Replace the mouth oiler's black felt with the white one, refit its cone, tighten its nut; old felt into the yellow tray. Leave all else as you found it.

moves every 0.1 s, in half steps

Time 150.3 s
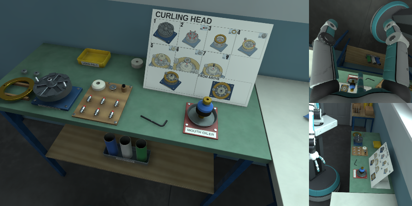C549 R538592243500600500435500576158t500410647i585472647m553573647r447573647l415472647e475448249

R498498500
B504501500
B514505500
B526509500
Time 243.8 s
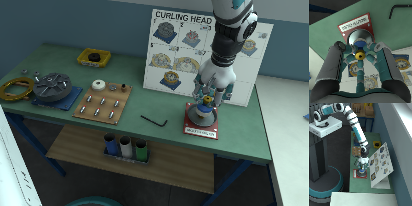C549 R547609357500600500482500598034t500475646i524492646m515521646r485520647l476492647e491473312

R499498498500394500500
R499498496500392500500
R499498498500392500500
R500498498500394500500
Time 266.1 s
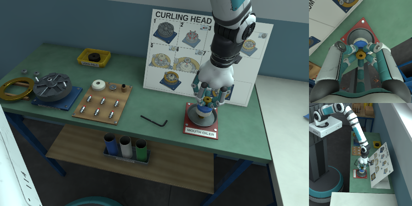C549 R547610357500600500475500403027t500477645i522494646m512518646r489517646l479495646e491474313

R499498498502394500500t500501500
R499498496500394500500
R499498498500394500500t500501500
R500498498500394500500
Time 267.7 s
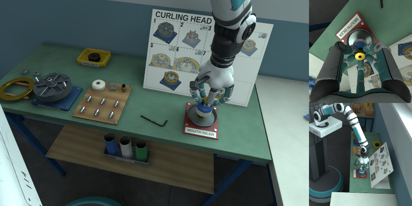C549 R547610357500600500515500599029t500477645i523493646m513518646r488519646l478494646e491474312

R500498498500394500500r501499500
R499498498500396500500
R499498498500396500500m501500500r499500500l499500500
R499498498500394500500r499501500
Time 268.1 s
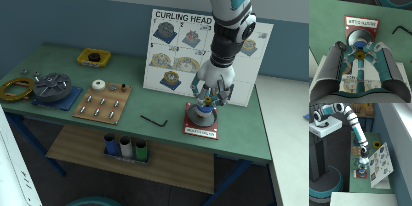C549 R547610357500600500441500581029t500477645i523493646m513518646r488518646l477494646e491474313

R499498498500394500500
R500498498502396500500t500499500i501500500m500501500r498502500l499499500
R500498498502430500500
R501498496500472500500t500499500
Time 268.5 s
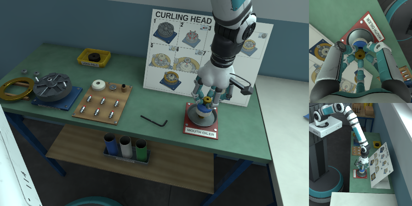C549 R547610357500600500403500525031t500476646i523493646m513519646r486520646l476494646e491474312

R499498498t500499501i500500501m501501501
R499498498
Rt500499501l501499501
R500498498500502500500t500503500i497501500m498497500r502497500l504500500
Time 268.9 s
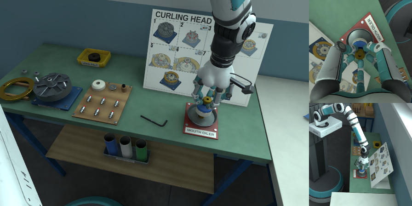C549 R546610357500600500403500523033t500475647i524493647m514520646r486520646l476493646e491474313

R500498498500504500500t500505500i495501500m497496500l505501500
R499498498500508500500t500505500i495501500r502497501l505502500
R499498498500512500500t500505500i495502500m497496500r502496500l505501500
R499498498500520500500t500499500i499500500m497496500r502496500l500500499
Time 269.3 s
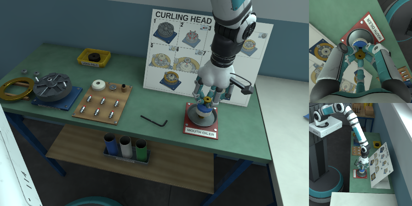C549 R547610357500600500404500528025t500479647i520494648m512516647r488517647l480494647e491474313

R497500497500530500500i499500499m500499500r503495500
R497500497500540500500t500504498i495502497m498497498r502497498l506501498
R501498496500548500500t500510496i489504495m495494495r504494495l512503495
R501498496500568500500t500512495i488504494m494492495r505492494l514504494
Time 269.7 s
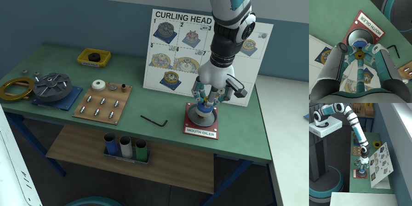C549 R547610357500600500416500554023t500479647i519494647m511515646r489516647l480494647e491474313

R499498496500590500500l513503494
R499498498500604498500i488502495m494491495r505490495l514502494
R499498498500608500500t500511495i487502494m493490494r506488494l516502493
R499498496500608500500t500512494i485503492m492488492r507487492l517503491
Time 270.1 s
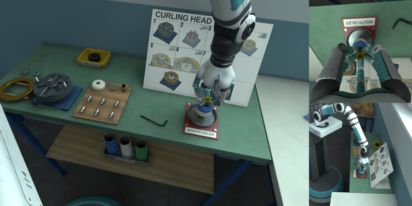C549 R547610357500600500473500596022t500480647i518495647m510515646r489516646l480495647e491474313

R499498496500606500500r508486492l518504491
R497498495500606500500t500512494i485502492
R497498495500608500500
R497498495500608500500
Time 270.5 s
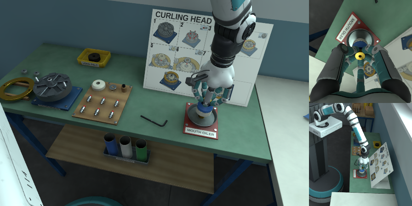C549 R547610358500600500550500587022t500480647i518495647m510515646r489516647l481495647e491474313

R497498495500608500500
R497498495500608500500
R497498495500608500500
R497498495500606500500
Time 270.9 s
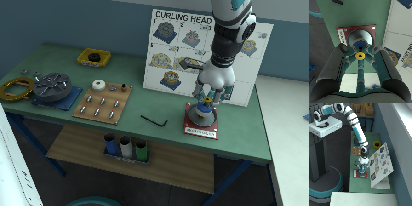C549 R547610357500600500597500525022t500481647i518495647m511515646r490517647l481496647e491474313

R497498497500606500500m491488492r506485491l518502491
R497498497500608500500
R495498497502608500500
R495498497502608500500
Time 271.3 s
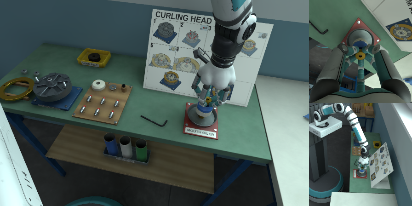C549 R547610357500600500586500448022t500481647i518495647m511515646r490516646l481496647e491474312

R497498497500608500500
R497498497500608500500
R496498499500608500500m488490492r503484492l517500491
R496496499500606500500i486507492m486492492l518497491
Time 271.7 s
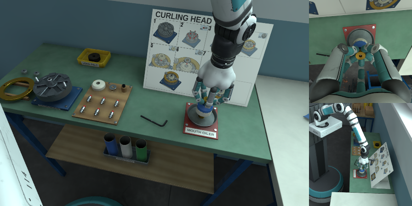C549 R547610357500600500523500403022t500480647i517491647m515512646r492516646l482499646e491474312

R496496499500594500500i486510492m484493492l518494491
R496498499500576500500i487512492m483494492l518492491
R498498500500548500500i487514492r501484493l518491492
Ri487515492m484492492l517490493
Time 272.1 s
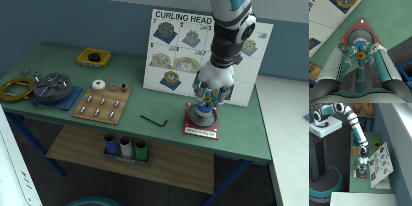C549 R547610357500600500470500405021t500480647i517489647m513514646r492516645l482499646e491474313

Ri487517491r500484493
hold
Rt500510495i488514492m487492493r501487494l515493493
R499498498t500504498i495505497m495496497r500494498l506498498
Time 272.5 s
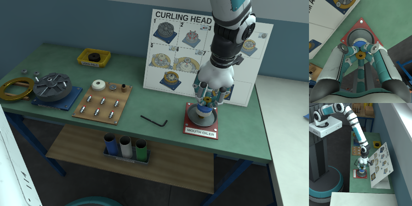C549 R547610357500600500469500405021t500480647i518490647m512515647r491515646l482498646e491474313

Rt500499500i500499500m501500500r501500500l500501500
R499498498500500500500r500501500l499500500
R499498498500498500500i501500500m501500500
R499498498500496500500t500500499m500501500r499501500
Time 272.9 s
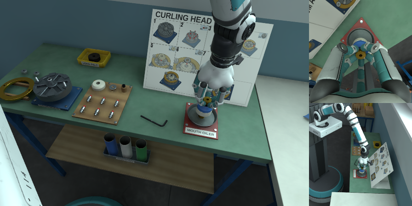C549 R547610357500600500469500405025t500478647i519488648m513516647r491517646l481498647e491474313

R499496498t500498499i502500499m501502499r498502499l498499499
R500482498500496500500t500494499i507499499m503505499r496505499l494496499
R500464498502494500500t500491500i511500499m505508500r493507501l491494500
R494440492502492500500t500490500i512500499m506509500r492509501l489494500
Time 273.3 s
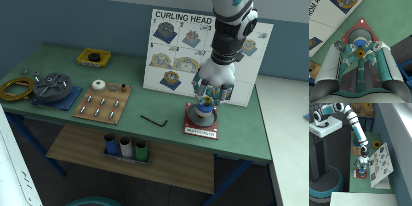C549 R547606357500600500472500404036t500473646i525488647m516520646r487521645l476495646e490471312

R481422483500492500500t500490500i510500500m506510500r491509501l489494501
R464418469500488500500t500490500i510499500m506510500r492510500l489495500
R447426456500486502500t500490500i510498500m506510500r492510500l489495500
R439440446500488502500t500489500i511497500m507510500r493510500l489496500
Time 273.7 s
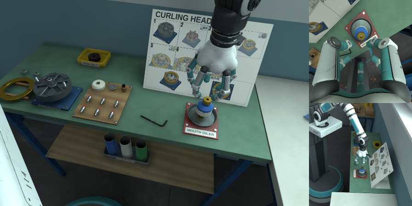C549 R539590352500600501480501402063t500460646i538488646m523532646r477532646l463488646e481458304

R435454445500490500500r495507500l491497500
R445468454500490500500
R461478466498492501500
R480488481
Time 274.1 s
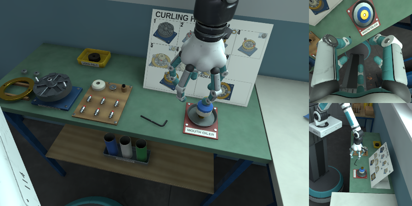C549 R529583343501600501487501401079t500452646i545485646m528538646r472539646l455485646e472448297

R494496492
hold
hold
hold
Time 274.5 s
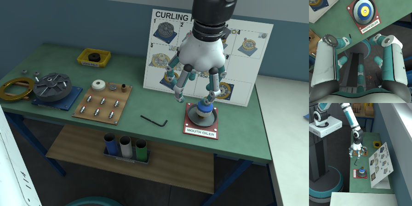C549 R527583342500600500488500401080t500452646i545485646m528539646r472539646l454485646e471448296

hold
hold
hold
hold
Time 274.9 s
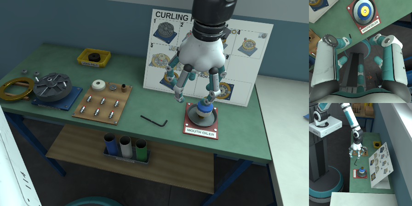C549 R527582342500600500488500401080t500452646i545485646m528539646r472539646l454485646e471448296

hold
hold
hold
hold
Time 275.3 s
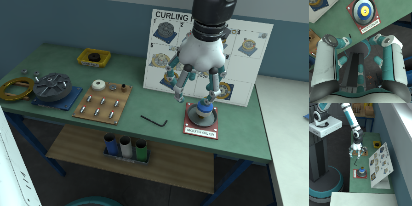C549 R527582342500600500488500401080t500452646i545485646m528539646r472539646l454485646e471448296

done
